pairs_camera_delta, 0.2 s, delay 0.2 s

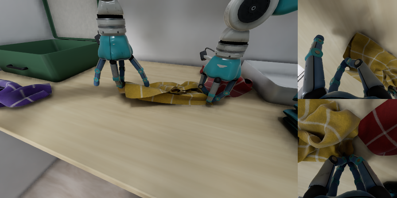R 193 -4 336, 0 81 59, 83 33 -45, 0, tips 0 -3 120, 5 0 123, 0 6 123, -9 0 123. L -82 -47 319, 0 81 59, 3 -59 81, 0, tips 0 1 122, 76 0 122, 0 -7 123, -75 0 122. Base. Head 2 36. Camera 1012, 0 -81 -59

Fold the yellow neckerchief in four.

R: position x=-10 y=-26 z=-17 rotation rx=-0.1 ry=+2.2 rz=+1.7 thumb thumb_x=+0 thumb_y=+21 thumb_z=-18 index index_x=-37 index_y=+0 index_z=-36 middle middle_x=+0 middle_y=-36 middle_z=-35 ring ring_x=+36 ring_y=+0 ring_z=-34 | L: position x=-3 y=-12 z=-9 thumb thumb_x=+0 thumb_y=-26 thumb_z=-22 index index_x=+0 index_y=+0 index_z=+0 middle middle_x=+0 middle_y=+36 middle_z=-35 ring ring_x=+0 ring_y=+0 ring_z=+0
